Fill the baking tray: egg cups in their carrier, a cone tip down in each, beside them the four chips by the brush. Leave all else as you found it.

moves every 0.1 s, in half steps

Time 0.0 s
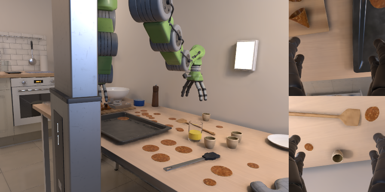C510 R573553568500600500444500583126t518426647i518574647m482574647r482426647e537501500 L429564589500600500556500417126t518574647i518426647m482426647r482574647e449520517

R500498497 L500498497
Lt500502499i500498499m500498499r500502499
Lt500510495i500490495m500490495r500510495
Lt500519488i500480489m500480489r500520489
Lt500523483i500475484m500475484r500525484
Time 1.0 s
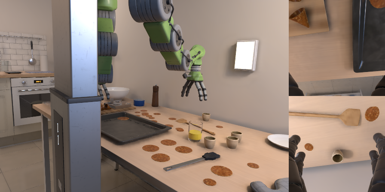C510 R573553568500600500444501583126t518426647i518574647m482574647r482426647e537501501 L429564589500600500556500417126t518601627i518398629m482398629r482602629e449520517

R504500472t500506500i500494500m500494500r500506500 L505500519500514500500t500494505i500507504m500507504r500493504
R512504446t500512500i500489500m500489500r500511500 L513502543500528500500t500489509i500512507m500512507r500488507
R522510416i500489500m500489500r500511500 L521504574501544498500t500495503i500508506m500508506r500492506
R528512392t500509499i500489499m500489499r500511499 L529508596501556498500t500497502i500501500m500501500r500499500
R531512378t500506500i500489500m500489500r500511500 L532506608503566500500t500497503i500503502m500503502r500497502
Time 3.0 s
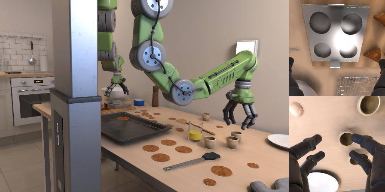C510 R599564470500600501444499583052t518466647i518533647m482533647r482467647e531529446 L449570657500600500427500431126t518589636i518410636m482410636r482590636e449509580

Ri500502500m500502500r500498500
hold
hold
hold
L499496494
R499498494
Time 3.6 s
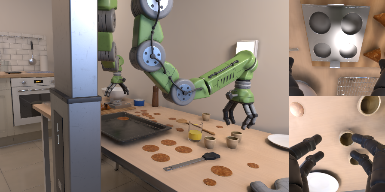C510 R599564470500600500444500583053t518466646i518534647m482534647r482466647e531529446 L449570657500600500427500431126t518589636i518410636m482410636r482590636e449509580

hold
hold
hold
L501522498
L504548498
L504568498
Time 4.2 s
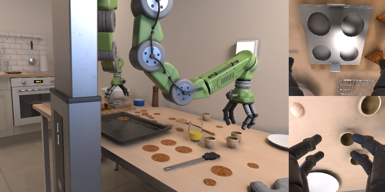C510 R599564470500600500444500583053t518466646i518534647m482534647r482466647e531529446 L449575657500600500427500431126t518590636i518410636m482410636r482590636e449510580

L503570500501500498500
L501558498
L500538497
R500500497 L500518497
hold
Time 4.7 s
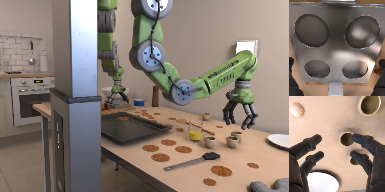C510 R599564470500600500444500583053t518466646i518534647m482534647r482466647e531529446 L450588657501600500427500431126t518590636i518410636m482410636r482590636e449511581

hold
Lt500499502i500502502m500503502r500498502
Lt500493506i500508506m500508506r500492506
Lt500489508i500512508m500512508r500488508
Lt500487508i500513508m500511507r500487508
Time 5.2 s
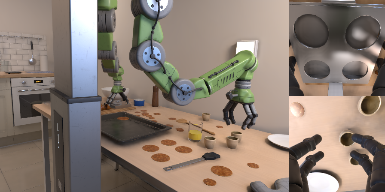C510 R599564470500600500444500583053t518466646i518534647m482534647r482466647e531529446 L450588657500600500427500431126t518584641i518416641m482416641r482584641e449511581

Lt500488505i500513506m500512506r500487506
Lt500496501i500509504m500509504r500491504
Lt500484505i500530509m500530509r500471508
Lt500470507i500551509m500551509r500451508
Lt500465507i500558507m500558507r500443507
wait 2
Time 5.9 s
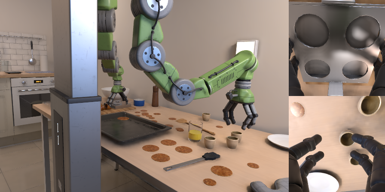C510 R599564470500600500444500583053t518466646i518534647m482534647r482466647e531529446 L450588657501600500427501431126t518578643i518421643m482421643r482578643e449511581

L500478497m500555507
L504458495
L524440488500502500500
L552440472500504500500
L585458455500508500500
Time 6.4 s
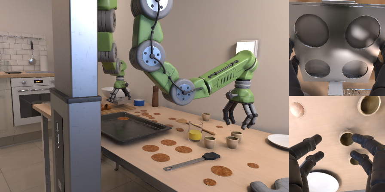C510 R599564470500600500444500583053t518466646i518534647m482534647r482466647e531529446 L457577654501600501426501433126t518578643i518421643m482421643r482578643e451512577

L611480442500510500500
L623494433497510500500
L623496429498510499500
L618498422498510499500
L613496416500510500500e536522447
